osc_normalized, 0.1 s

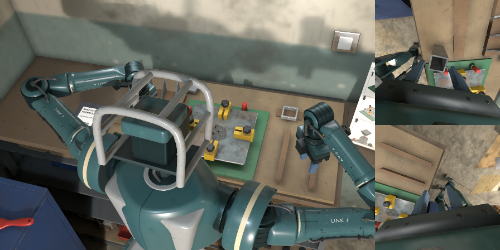R 364 -268 222, 0 0 -100, -70 -71 0, 44. L 344 302 188, 0 -1 -100, 99 -13 0, 63. Base. Camera -409 -383 1280, 54 37 -76, 47 -88 -9

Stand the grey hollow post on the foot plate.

[0.000, 0.000, 0.000, 0.000, 0.000, 0.000, 0.20, 0.005, -0.002, -0.081, 0.000, 0.000, 0.000, -0.14, 0.000, 0.000, 0.000]
